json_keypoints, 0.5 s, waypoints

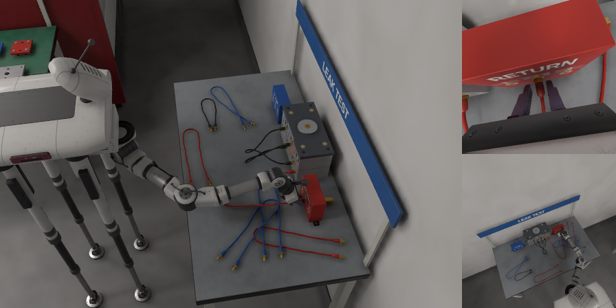R 961 -257 59, 53 -1 -84, -1 -100 1, 29. Base. Camera 522 -1250 1621, 9 64 -76, 99 -16 -2
{"arm": {"points": [897.1, -255.3, 160.3, 961.6, -232.0, 58.8, 961.0, -281.3, 59.1]}, "base": [0.0, 0.0, 0.000]}

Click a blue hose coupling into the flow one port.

{"arm": {"points": [810.5, -254.9, 235.7, 874.8, -231.4, 134.2, 874.3, -280.7, 134.4]}, "base": [0.1, 0.0, 0.000]}
